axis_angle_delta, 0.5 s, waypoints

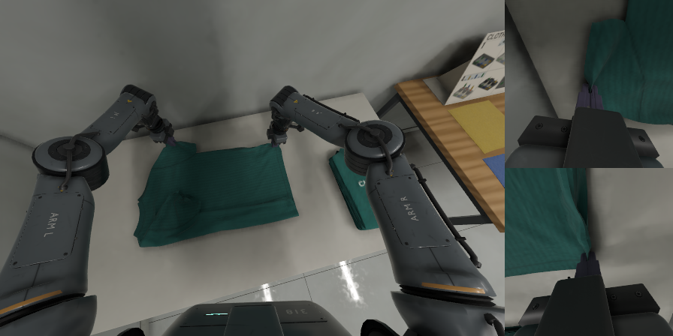R 611 -118 28, -1 4 -100, 98 18 0, 3. L 630 369 31, -1 -4 -100, -99 14 0, 4. Base. Camera 216 -2 735, 36 -1 -93, -3 -100 0

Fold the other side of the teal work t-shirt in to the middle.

right position: -0.2 0.0 1.2; rotation: 0.45 0.59 0.68 0.2; gripper: 0.0
left position: -0.5 0.0 2.5; rotation: 0.77 -0.61 0.19 0.5; gripper: 0.6
base: 0.0 0.0 0.0
